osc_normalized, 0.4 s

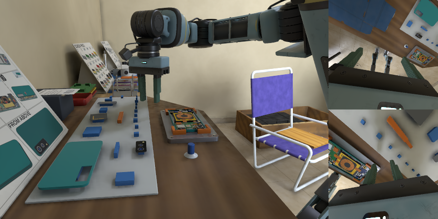R 475 -386 55, 0 0 -100, 66 -75 0, 38. L 500 73 284, 0 0 -100, 0 -100 0, 110. Base. Camera 669 261 226, -33 -90 -30, -94 35 -1

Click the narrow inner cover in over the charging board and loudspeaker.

[0.176, -0.256, -0.010, 0.004, 0.002, -0.397, 0.32, 0.000, 0.000, 0.000, 0.000, 0.000, 0.000, -1.00, 0.000, 0.000, 0.000]
